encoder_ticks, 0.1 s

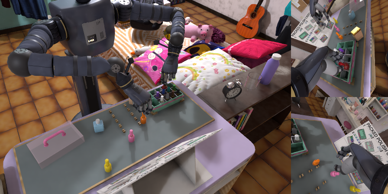R joints 102 38 -104 99 74 -53 44, 601 -100 161, 0 -1 -100, 91 42 0, 24, tips 15 27 125, 23 66 125, 6 66 126, -10 40 66, -21 39 59. L joints 71 61 -76 114 88 -53 -14, 489 171 101, 3 -2 -100, -46 89 -3, 7, tips 15 -35 124, 24 -57 125, 6 -57 125, -10 -42 56, -22 -42 51. Torso joints 682. Base. Camera 1075 -532 831, -53 51 -68, 67 74 3
3211,2476,865,3170,2887,1440,2547,24,15,27,125,23,66,125,6,66,126,-10,40,66,-21,39,59,2853,2744,1188,3344,3048,1445,1893,7,15,-35,124,24,-57,125,6,-57,125,-10,-42,56,-22,-42,51,682,0,0,2048

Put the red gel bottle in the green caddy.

3211,2477,865,3170,2886,1440,2548,25,15,27,125,23,66,125,6,66,126,-10,40,66,-21,39,59,2831,2741,1180,3338,3031,1466,1886,0,15,-43,122,22,-53,123,6,-53,124,-10,-41,57,-21,-42,51,682,0,0,2048
